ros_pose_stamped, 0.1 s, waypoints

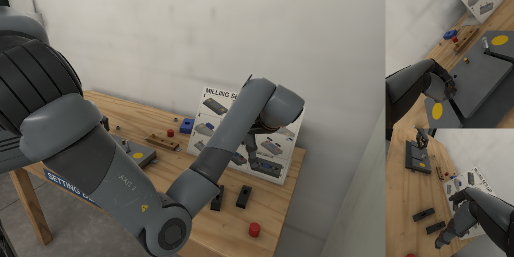R 540 -217 222, 1 0 -100, 34 94 0, 96, tips 17 -13 122, 29 106 123, 6 107 125, -18 107 121. L 327 381 71, 0 1 -100, -99 -11 -1, 3, tips 17 -35 123, 24 -56 125, 6 -53 124, -14 -43 56. Base. Camera 46 -587 637, 55 68 -49, 78 -63 2
right_pose: {position: {x: 0.5404, y: -0.2169, z: 0.2217}, orientation: {x: 0.172, y: 0.985, z: -0.001, w: 0.003}}
right_gripper: {position: 0.0960}
right_thumb: {thumb_x: 0.0168, thumb_y: -0.0127, thumb_z: 0.1219}
right_index: {index_x: 0.0291, index_y: 0.1060, index_z: 0.1235}
right_middle: {middle_x: 0.0056, middle_y: 0.1070, middle_z: 0.1246}
right_ring: {ring_x: -0.0180, ring_y: 0.1068, ring_z: 0.1211}
left_pose: {position: {x: 0.3270, y: 0.3812, z: 0.0711}, orientation: {x: -0.746, y: 0.666, z: 0.001, w: 0.004}}
left_gripper: {position: 0.0026}
left_thumb: {thumb_x: 0.0166, thumb_y: -0.0355, thumb_z: 0.1231}
left_index: {index_x: 0.0243, index_y: -0.0560, index_z: 0.1248}
left_middle: {middle_x: 0.0056, middle_y: -0.0531, middle_z: 0.1242}
left_ring: {ring_x: -0.0136, ring_y: -0.0430, ring_z: 0.0564}
base: {forward: 0.0000, left: 0.0000, turn_left: 0.000}

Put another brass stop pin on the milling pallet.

right_pose: {position: {x: 0.5406, y: -0.2171, z: 0.2213}, orientation: {x: 0.172, y: 0.985, z: -0.001, w: 0.003}}
left_pose: {position: {x: 0.3271, y: 0.3815, z: 0.0692}, orientation: {x: -0.744, y: 0.668, z: -0.002, w: 0.003}}
left_gripper: {position: 0.0000}
left_thumb: {thumb_x: 0.0174, thumb_y: -0.0433, thumb_z: 0.1207}
left_index: {index_x: 0.0234, index_y: -0.0497, index_z: 0.1227}
left_middle: {middle_x: 0.0056, middle_y: -0.0495, middle_z: 0.1221}
left_ring: {ring_x: -0.0135, ring_y: -0.0430, ring_z: 0.0563}
